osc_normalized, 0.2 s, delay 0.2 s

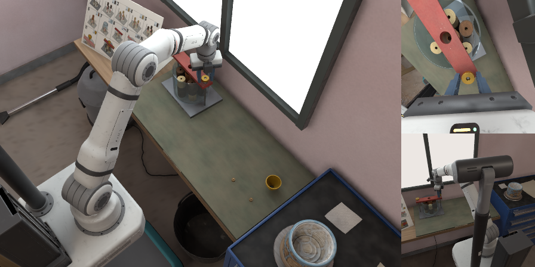R 657 156 196, -1 1 -100, 87 -50 -1, 37. Base. Camera 8 -555 1285, 36 41 -84, 75 -66 0

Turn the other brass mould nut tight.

[0.002, 0.000, -0.002, 0.000, -0.003, 0.710, 0.33, 0.000, 0.000, 0.000]
